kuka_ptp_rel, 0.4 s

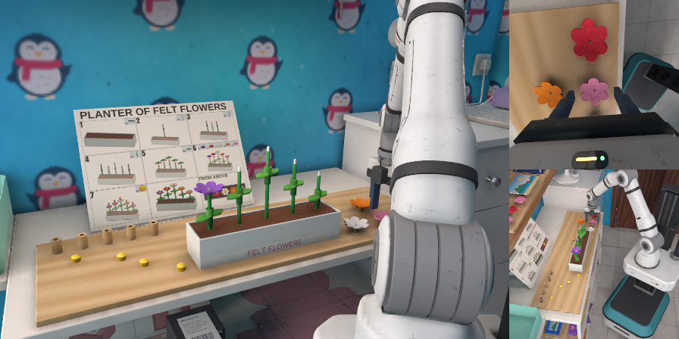R joints 105 33 105 0 42 50, -71 -508 50, 0 0 -100, -42 91 0, 74. Torso joints 395. Base. Camera 269 420 454, -2 -95 -31, -100 2 1

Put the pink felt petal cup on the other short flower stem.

PTP_REL {A1 0.01, A2 0.97, A3 0.16, A4 0.01, A5 -1.14, A6 0.23}
